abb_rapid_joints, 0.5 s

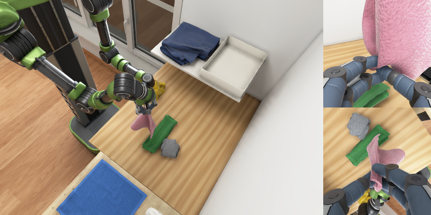R joints -14 46 99 30 -107 155, 635 -17 419, 4 6 -100, -53 -85 -7, 0, tips 0 -5 145, 12 2 146, -12 5 147. L joints 0 -5 102 80 -76 14, 572 42 195, 81 -55 -18, -56 -83 -2, 0, tips 0 8 143, 12 -4 146, -12 5 143. Torso joints 672. Base. Camera 961 -372 1241, -30 43 -85, 77 64 5
T_ROB_R: MoveAbsJ [-14.5,45.7,99.3,30.0,-107.3,155.5], vmax, fine, tool0;
T_ROB_R: g_MoveTo 0.0;
T_ROB_R: Set_thumb [0.0,-5.5,145.4];
T_ROB_R: Set_index [11.5,1.5,145.6];
T_ROB_R: Set_middle [-11.5,5.0,147.0];
T_ROB_L: MoveAbsJ [0.4,-5.4,101.7,79.7,-76.2,14.5], vmax, fine, tool0;
T_ROB_L: g_MoveTo 0.0;
T_ROB_L: Set_thumb [0.0,7.7,143.0];
T_ROB_L: Set_index [11.5,-4.4,145.7];
T_ROB_L: Set_middle [-11.5,4.9,143.2];
Set_torso [672.4];
Set_base [0.0,0.0,0.0];

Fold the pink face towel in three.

T_ROB_R: MoveAbsJ [-14.5,46.0,99.2,29.8,-107.6,155.4], vmax, fine, tool0;
T_ROB_R: Set_thumb [0.0,24.9,124.8];
T_ROB_R: Set_index [11.5,-20.5,132.9];
T_ROB_R: Set_middle [-11.5,-20.5,132.0];
T_ROB_L: MoveAbsJ [0.2,-5.4,101.3,80.3,-76.2,14.3], vmax, fine, tool0;
T_ROB_L: Set_thumb [0.0,-17.3,127.0];
T_ROB_L: Set_index [11.5,18.2,133.5];
T_ROB_L: Set_middle [-11.5,20.9,132.7];
Set_base [-0.2,0.0,0.0];
